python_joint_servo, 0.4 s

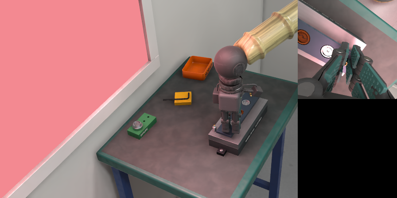R joints 129 16 62 101 125 72 42, 668 83 890, 0 -1 -100, -46 89 -1, 8. Torso joints 403. Camera 120 808 1746, 61 -48 -62, -69 -71 -13
arm.servo_j([2.248, 0.284, 1.084, 1.764, 2.187, 1.249, 0.738])
arm.gripper.move(0.008)
torso.move(0.403)

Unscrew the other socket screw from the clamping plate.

arm.servo_j([2.133, 0.337, 1.214, 1.747, 2.070, 1.357, -0.083])
arm.gripper.move(0.000)
